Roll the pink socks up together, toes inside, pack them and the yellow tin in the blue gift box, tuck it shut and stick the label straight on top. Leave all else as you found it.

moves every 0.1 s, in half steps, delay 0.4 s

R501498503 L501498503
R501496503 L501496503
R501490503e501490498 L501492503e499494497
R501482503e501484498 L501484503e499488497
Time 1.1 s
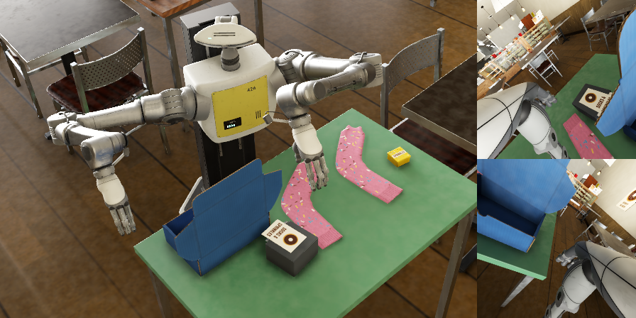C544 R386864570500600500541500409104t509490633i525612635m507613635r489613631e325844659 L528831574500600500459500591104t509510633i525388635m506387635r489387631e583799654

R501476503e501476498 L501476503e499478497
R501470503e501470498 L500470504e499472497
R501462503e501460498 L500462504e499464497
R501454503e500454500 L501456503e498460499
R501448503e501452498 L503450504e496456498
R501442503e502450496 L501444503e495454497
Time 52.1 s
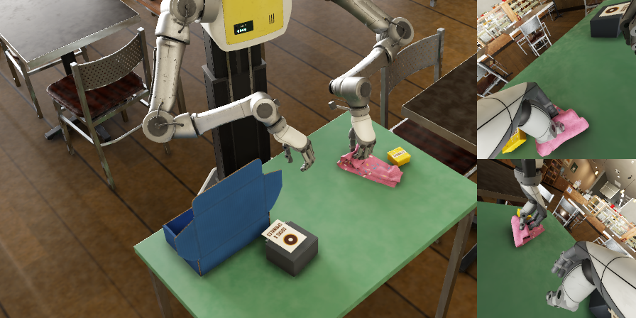C544 R525857614500600500590500456036t514525634i525577635m507577635r489577631e415822627 L576871634479596521458472586002t517458634i518440635m506439634r489446631e619814723

L532516471526474515500t504468484i497521491r500502499
L532520471526474515500t504467484r500502499
L531524472526474515500t504467484m499509496
L531526472526476515500t504467484
L524518478521482512500t504466484
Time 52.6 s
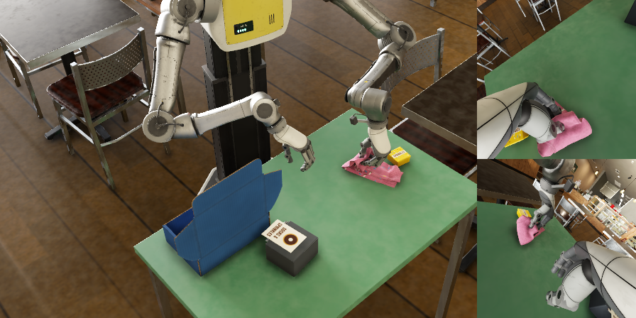C544 R525857614500600500590500456036t514525634i525577635m507577635r489577631e415822627 L583873626459584536446446565002t517458634i526441635m507438634r489447630e617811710

L511508490511490505500t504466484
Lt504466484
Lt504466483
Lt504466483
Lt504466483
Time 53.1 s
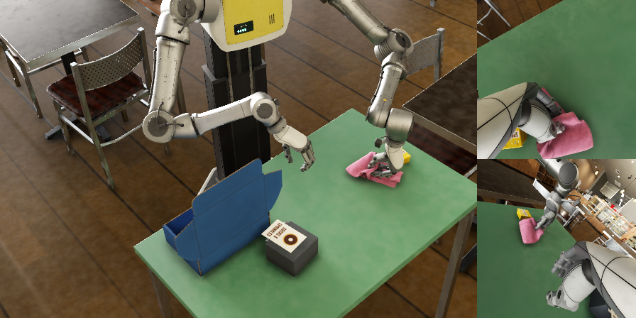C544 R525857614500600500590500456036t514525634i525577635m507577635r489577631e415822627 L589878620443570543444428542002t517458634i526441635m506439634r489448630e612810699

Lt504467484
L496496503t502477489i497512494m500504498r500495501
L496494505t499498497i499497498m501495500r500487502
L495492506t498512500i499486500m501489501r500483501
L493492506t497515501i500485500m500488501r500488500
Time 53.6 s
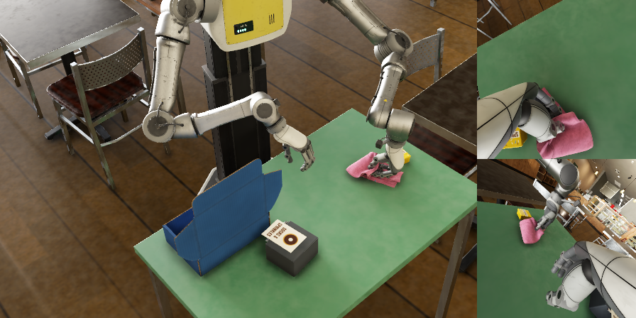C544 R525857614500600500590500456036t514525634i525577635m507577635r489577631e415822627 L589878621443570543444429542002t517458634i526441636m506439634r489448630e612810699

L493492506t497516502i500486501m500491501r500490500
L496492505t499507500i500495500m500497500r500493501
L496492505t500501500i500500501
L496488505t500499500i500501500r500497500
L504476497t499503500i500497500m500496500r500495500
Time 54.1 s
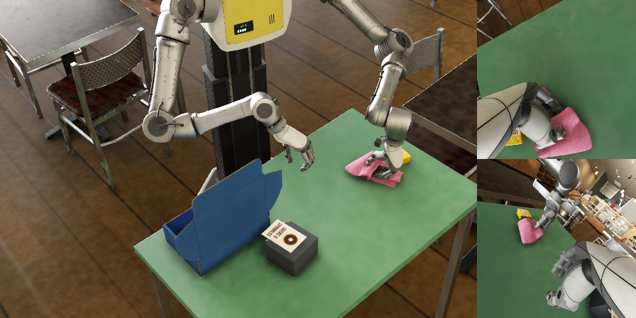C544 R525857614500600500590500456036t514525634i525577635m507577635r489577631e415822627 L587876621443571543443429542029t515472634i525426635m506426635r489431631e613810700

L514464489499500497500t499507500i500493500m500493500r500492500
L511460490494500493500t499509500i500492500m500491500r500491500
L502466501488500483500t499506500i500494500
L488476512480500473500e516498527
L475484519473500463500
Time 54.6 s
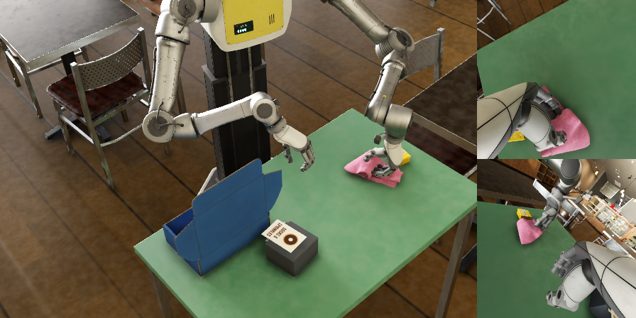C544 R525857614500600500590500456036t514525634i525577635m507577635r489577631e415822627 L588872621444571542443430542037t514476634i525422635m507422635r489422631e614808700

L467488524469500459500
L466490526469500459500
L465492528469502459500
L463494527469502459500
L463494527469500459500
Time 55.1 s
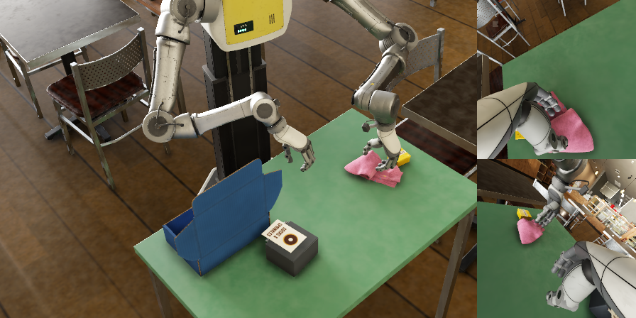C544 R525857615500600500590500456036t514525634i525577635m507577635r489577631e415822627 L586867622464589527428455553049t513482634i525416636m507416635r489415631e618809707

L463496527468500456500
L466496526468500456500e475528501
L467498524470500460500
L477498516481500475500
L489500508
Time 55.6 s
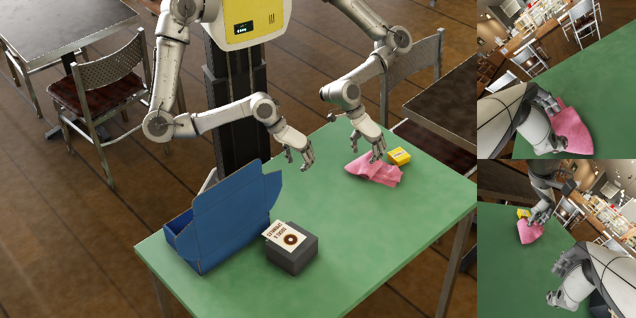C544 R525857614500600500590500456036t514525634i525577635m507577635r489577631e415822627 L579865627500600500420501560049t513482634i525416636m507416635r489415631e614816713

hold
hold
L499518513497516496500t500501500
L498536523495532496500t500503500i500497500m500497500r500497500
L500546529494540495500e540474547
